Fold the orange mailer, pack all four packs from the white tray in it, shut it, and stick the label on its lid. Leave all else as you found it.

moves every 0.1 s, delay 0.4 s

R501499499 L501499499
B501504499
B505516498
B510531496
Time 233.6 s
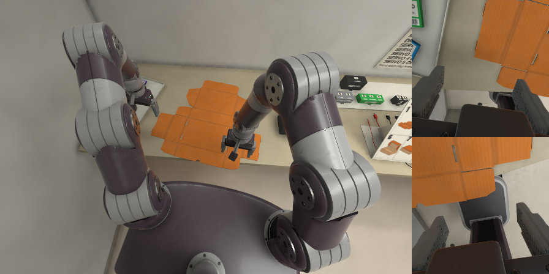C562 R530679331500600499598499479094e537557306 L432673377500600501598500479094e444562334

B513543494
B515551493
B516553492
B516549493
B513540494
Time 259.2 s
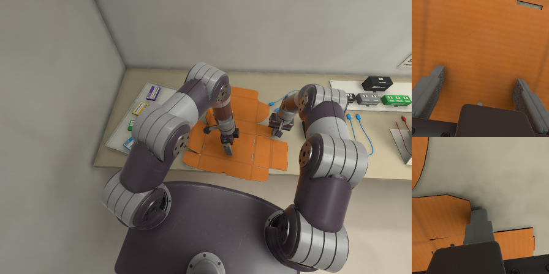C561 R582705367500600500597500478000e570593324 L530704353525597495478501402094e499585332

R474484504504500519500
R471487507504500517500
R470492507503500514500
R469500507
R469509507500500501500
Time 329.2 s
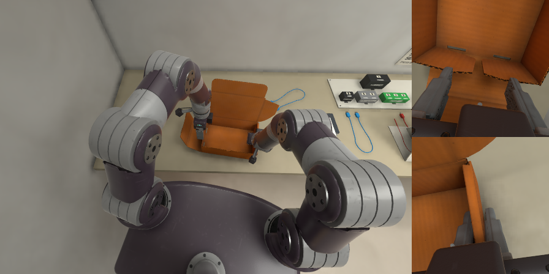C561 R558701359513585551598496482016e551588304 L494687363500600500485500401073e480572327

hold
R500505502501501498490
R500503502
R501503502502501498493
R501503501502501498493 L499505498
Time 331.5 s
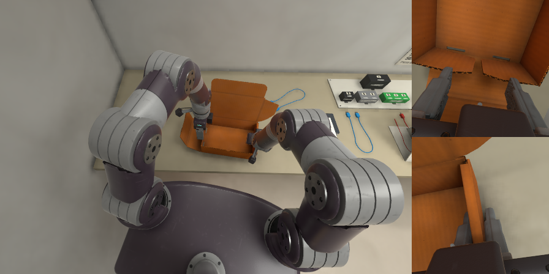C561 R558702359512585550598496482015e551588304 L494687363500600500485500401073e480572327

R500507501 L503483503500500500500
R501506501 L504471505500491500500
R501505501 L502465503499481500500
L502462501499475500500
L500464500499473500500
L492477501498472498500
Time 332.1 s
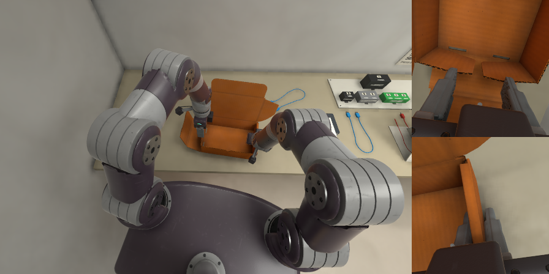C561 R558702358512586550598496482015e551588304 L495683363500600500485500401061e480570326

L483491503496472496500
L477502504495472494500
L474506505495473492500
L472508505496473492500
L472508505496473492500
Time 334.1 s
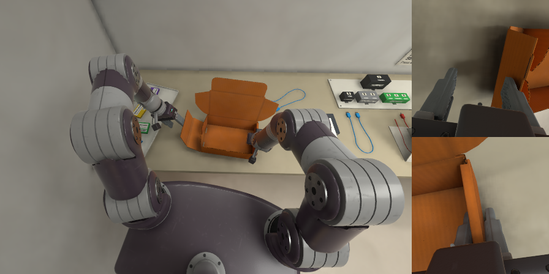C561 R558702358513585550598496482016e551588304 L468687370546589503587455481061e449578332

L530501496502503488500
L526500494
L523501492500501499500
L522501491
L522501490500500502500
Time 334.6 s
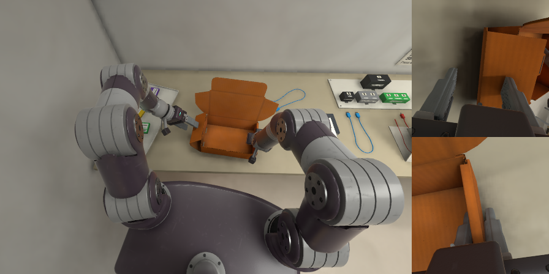C561 R558702359513585550598496482015e551588304 L484688369566575503573436477062e451585333

L521501491500500503500
L519501491
L512500495500501501500
L505500498
hold
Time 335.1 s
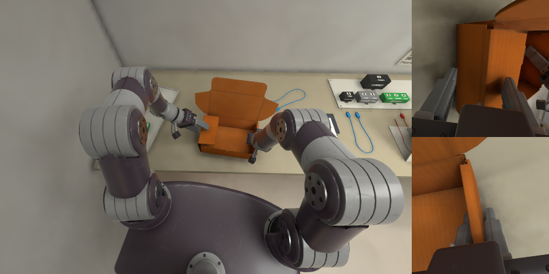C561 R558702359513585550598496482015e551588304 L496688366570572503570433476062e457586333

hold
L503502502502498510500
L505504504505497519500
L506505506506496523500
L505505506506495523500
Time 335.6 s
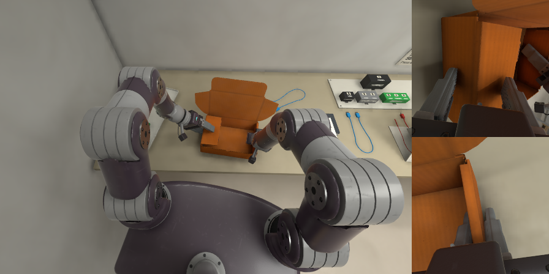C561 R558702359513585550598496482015e551588304 L501688364568573503571434476061e461585331

L501506507509494522500
L498508507512494522500
L496509506513494522500
L495509505513494520500
L493509506514495514500
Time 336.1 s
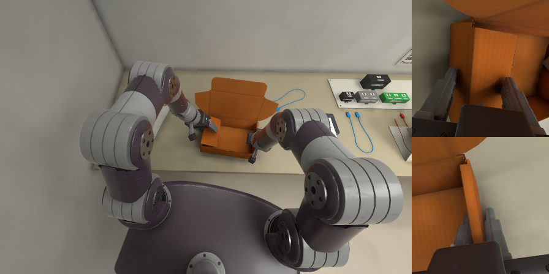C561 R558702359513585550598496482015e551588304 L503690366544589512588459477062e471578328

L491511505515496508500
L490513504515497504500
L491511504514497503500e500521487
L495507502509499502500e505508500
Le503503502
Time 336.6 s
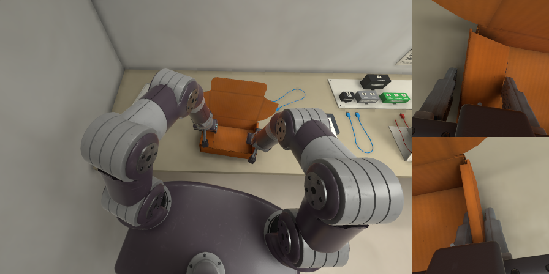C561 R558702359513585550598496482016e550588304 L501695369509593536598497483062e482580319

hold
hold
L498501500500500500460
L498501500500500500460
L498500501500499500460
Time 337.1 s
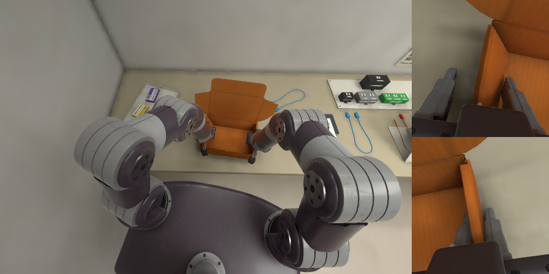C561 R558703359513585550598496482016e550589304 L498700370504585553599504486062e481590312

L497500500500499501490
L498500500500500501490
L499501500501500501490
L500501500501499501490
L500501500500499502492
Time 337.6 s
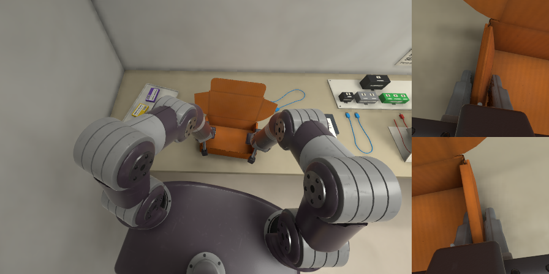C561 R558703359513585550598496482016e551589304 L498700370504585553599504486025e481590312

L500501500500499502492
L500501499501499502492
hold
hold
hold
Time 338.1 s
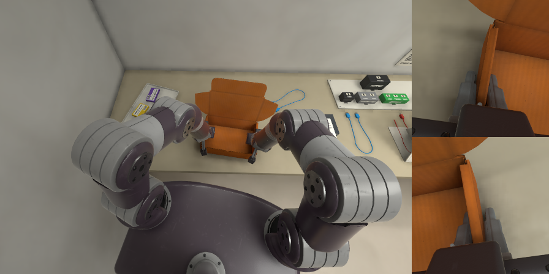C561 R558703359513585551598496482016e551589304 L498700371506585552599502485015e480590311

L500503501501498502508
L500505501e508503508
L500506502501498502508e508503509
L500508502500499502508e505506507
L500508502500500501508e504506504
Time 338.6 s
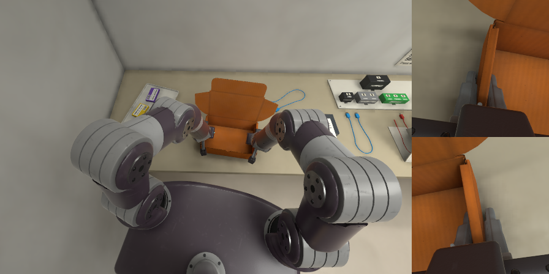C561 R558703359513585551598496482016e551589304 L498700370506585553599502485013e480590311

hold
hold
hold
L500504502501499501490
L500503502
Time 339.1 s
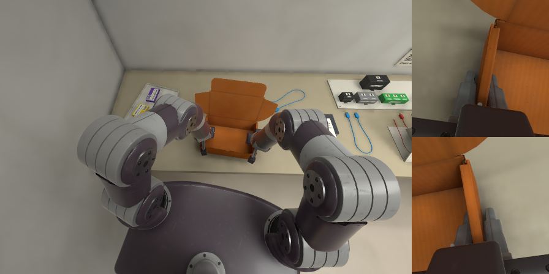C561 R558703360513585550598496482016e551589305 L498701371504585552599504486016e481590314

L501502502501500500493
L500502502502500501493
L500502502502499501493
hold
hold
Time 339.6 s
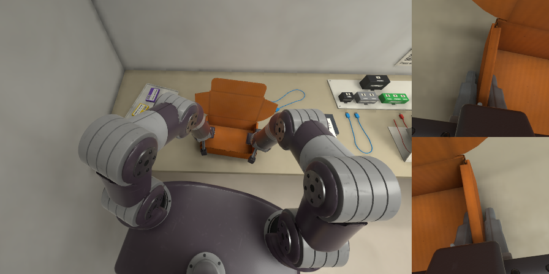C561 R558703359513585551598496482016e551589305 L498701371504585552599504486014e482590314

hold
hold
L500504502502499502509e505503505
Re499508496 L499505502e506504506
L499507502e506505505
L499508501e504507504
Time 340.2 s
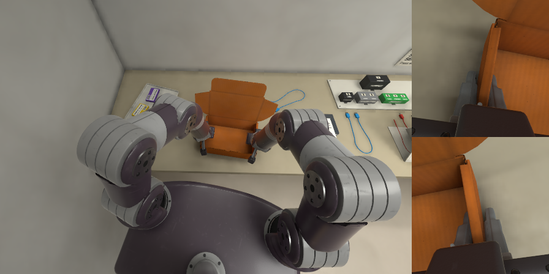C561 R558703359513585551598496482016e551589305 L498701371505585552599503486013e481590314

L499508501501499501509e503507503
Le502508501
hold
hold
L500506502
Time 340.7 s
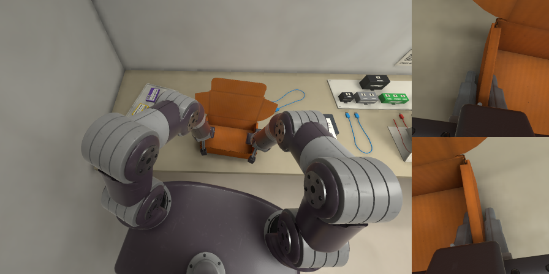C561 R558703360513585551598496482016e551590304 L497702372504585552599504486015e482590316

hold
hold
L500507502
L500508502e502508503
Le502508503
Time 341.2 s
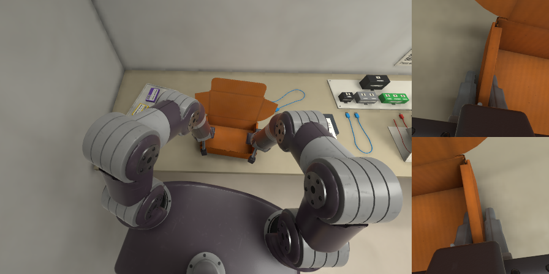C561 R558703360513585551598496482016e551590304 L497702371504585552599504486015e483590317

hold
hold
R501506499501500499523 L500508502502500500522
hold
hold
hold
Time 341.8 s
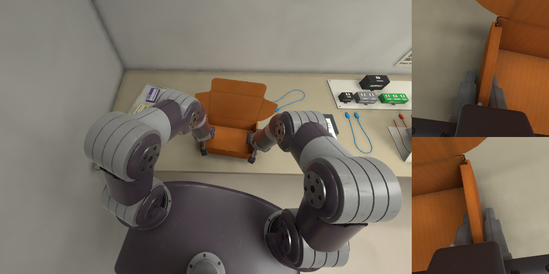C561 R558704360513585551598496482016e551590304 L498702371504585552599504486015e483590317

R501502498502499500500 L500503502502503499500
R502494497503495501500 L501494501503510498500
R502487496504493502500 L501486499504515497500
R501482497504492502500e509485497 L501480497504516496500e489496490
R500473494505493502500 L500470494504513496500
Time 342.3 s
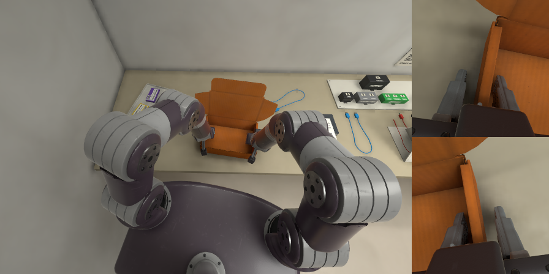C561 R558703360513585551598496482039e551590304 L498702371504586551599504486037e483590317

R499459493506497501500 L498457493505507497500
R501453489501500500500 L496452490501502499500
R503459484490501500500 L493459486490500504500
R504470483482501501500 L491470485482499507500
R504481485479501502500 L490480488480498508500
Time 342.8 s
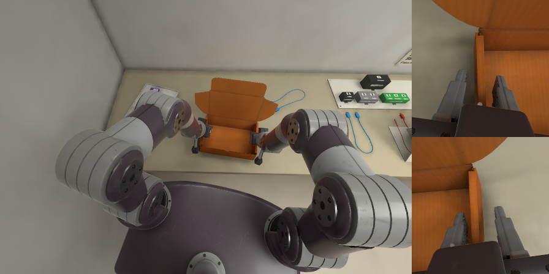C562 R558693356504582557600500493039e554582298 L498691369521582553593500463037e474584309

R505487487478502502500 L491487489480499508500
R506488485476502502500 L491488488477499508500
R507487482474502502500 L488486485475498509500
R513487473479503502500 L478485478480497507500
R522490463488503501500 L466486471489496504500
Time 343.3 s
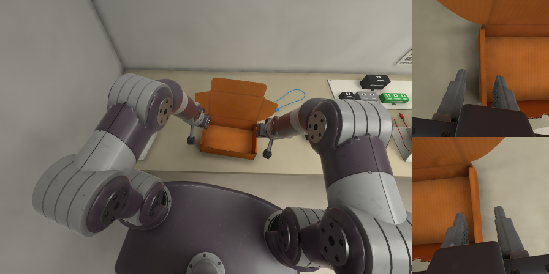C561 R560676350503592538600500492039e554564290 L494674363513593535593500464037e471566303

R528491454495502501500 L459487464495495502500
R530492451497502500500 L456488461496494501500
R531493452497503500500 L456489463496494501500
R530494453497503500500 L458489466495494502500
R530493454497502500500 L470492476
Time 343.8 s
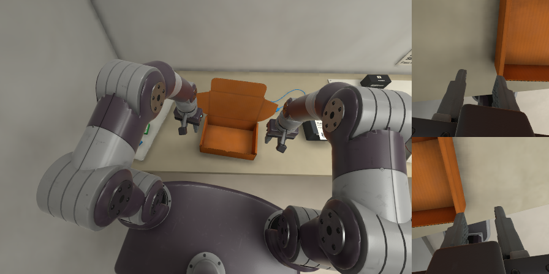C562 R567670335501600507599500487039e557558289 L481667351502600506595500469037e469560304

R530493454497502500500 L487497488498498501500
R531493453497503500500e504495486 Le501479531
R531493452497503499500
R531493453497502499500
R530493453497502500500
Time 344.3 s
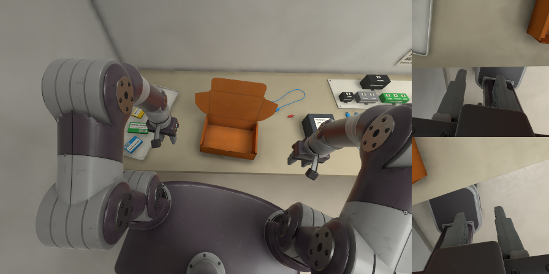C561 R584666312500600504599501483039e563552275 L462662337501600501598500478037e460550295

R521495465497502500500
R508498484
hold
R499499500
hold
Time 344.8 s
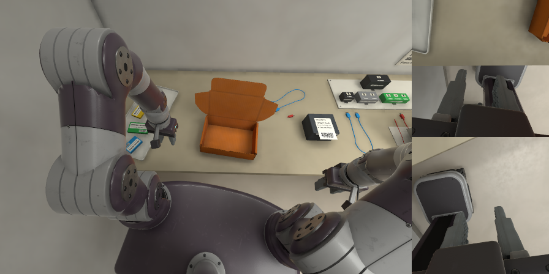C561 R600662288500600502598501479039e567547265 L462662336500600500598500478037e460544302

hold
hold
L500499500
hold
hold
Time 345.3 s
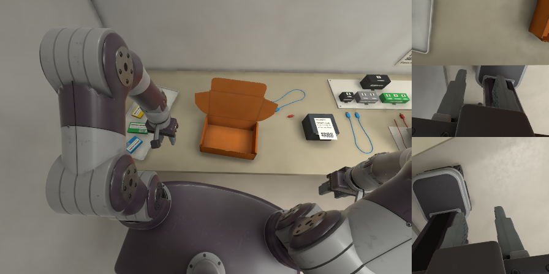C561 R600662286500600500598500478039e568546264 L462662336500600500598500478037e461544302

L499500500
B500500493
B500500477
B500500460
B500500448
B500500444
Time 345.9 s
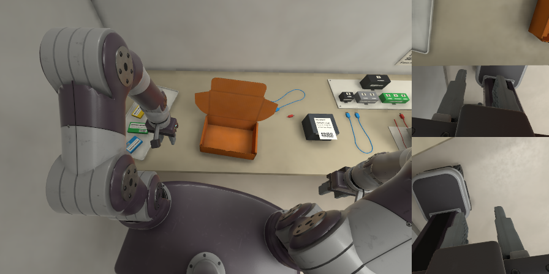C561 R600662286500600500598500478039e568546264 L462662336500600500598500478037e460544302

B500500449
B500500462
B500500482
hold
hold
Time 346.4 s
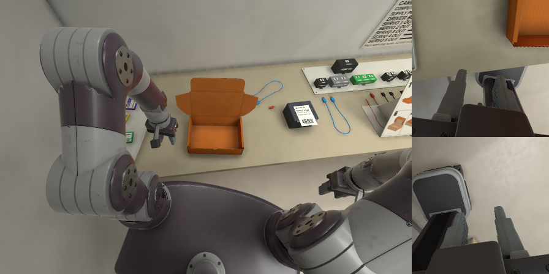C561 R600662286500600500598500478039e568546265 L462662336500600500598500478037e459544302

hold
hold
L492514521500492500538
L484529543500485500500
L480536552500482500500
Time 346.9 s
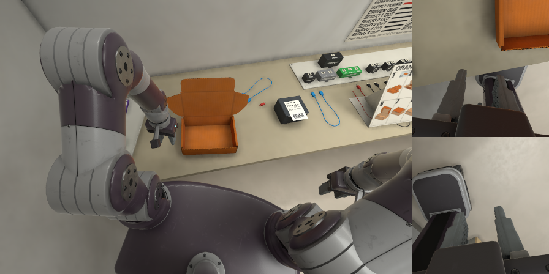C561 R600662286500600500598500478039e568546264 L462662336500600500598500478037e461544303

L479533548500481501500
L475520528501477501500
L472507508502474501500
L470501498502472501500
L469501497501472501500
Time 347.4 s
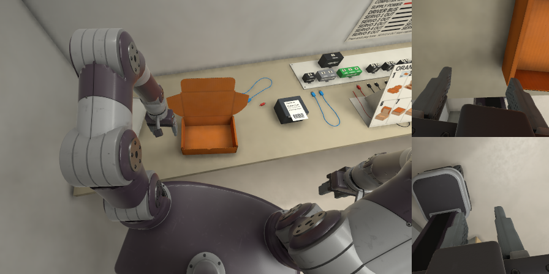C561 R600662286500600500598500478039e568546264 L455674353500600499600499499075e458554317

L469502498500472500500
L469502499500472500500
L470501499500472501500
L470501498500472501500
L469501498500472501500
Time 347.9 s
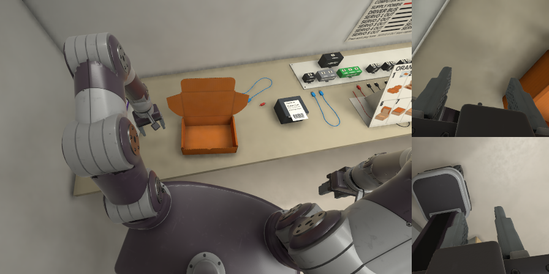C561 R600662286500600500598500478039e568546264 L440678358500600500589500546075e449560324

L469501497500473501500
L470501498500473501500
L470501498500472501500
L470501498500472501500
L470501498500473501500
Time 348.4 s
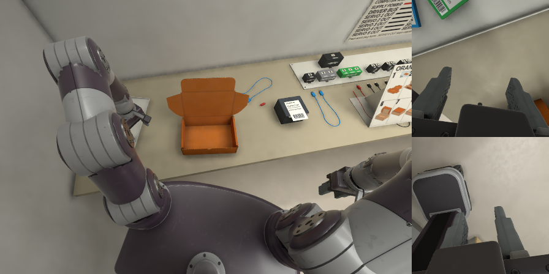C561 R600662286500600500598500478039e568546264 L424679357501600500554500584075e439563324

L470501498500473501500
L472501498500474501500
L483501498500484501500
hold
hold
